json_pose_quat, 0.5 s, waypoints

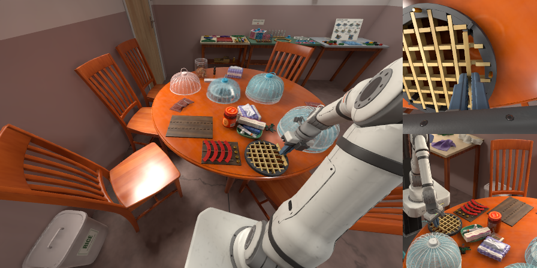R 479 -116 52, -5 20 -98, 21 -96 -20, 5. Camera 1 170 597, 66 18 -73, 26 -96 0
{"arm": {"position": [0.479, -0.116, 0.052], "rotation": [0.102, -0.989, -0.107, 0.014], "gripper": 0.005}}

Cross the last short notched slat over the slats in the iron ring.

{"arm": {"position": [0.479, -0.116, 0.041], "rotation": [0.099, -0.989, -0.107, 0.014], "gripper": 0.000}}
